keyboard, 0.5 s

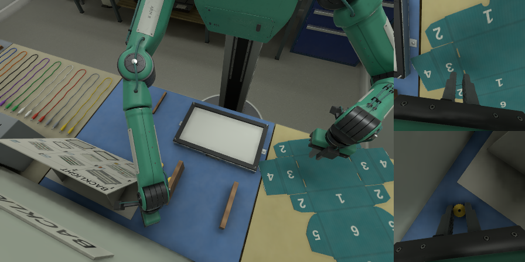R -216 772 89, -35 92 -14, -37 0 93, 22. L 389 650 263, -1 100 0, 93 1 -37, 12. Base. Camera 1549, -3 87 49, 100 3 0

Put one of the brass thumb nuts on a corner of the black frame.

R> d28 r69 w12 q1 x22
